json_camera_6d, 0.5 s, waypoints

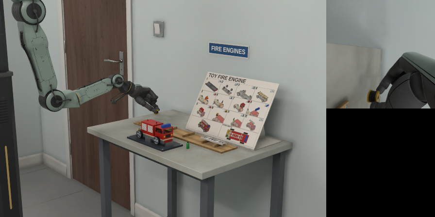R -39 3 2465, 73 68 -8, 34 -26 91, 9, tips 20 35 148, 21 74 150, 8 52 77, -14 50 69. Base. Camera 648, 0 -97 -24
{"arm": {"position": [-0.039, 0.003, 2.465], "rotation": [-0.596, 0.688, 0.415, 0.335, -0.256, 0.907], "gripper": 0.009, "thumb": [0.020, 0.035, 0.148], "index": [0.021, 0.074, 0.150], "middle": [0.008, 0.052, 0.077], "ring": [-0.014, 0.050, 0.069]}, "base": [0.000, 0.000, 0.000]}

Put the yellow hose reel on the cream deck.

{"arm": {"position": [-0.043, -0.012, 2.428], "rotation": [-0.567, 0.673, 0.475, 0.434, -0.247, 0.867], "gripper": 0.000, "thumb": [0.021, 0.044, 0.145], "index": [0.023, 0.064, 0.147], "middle": [0.008, 0.054, 0.076], "ring": [-0.014, 0.051, 0.067]}, "base": [0.000, 0.000, 0.000]}
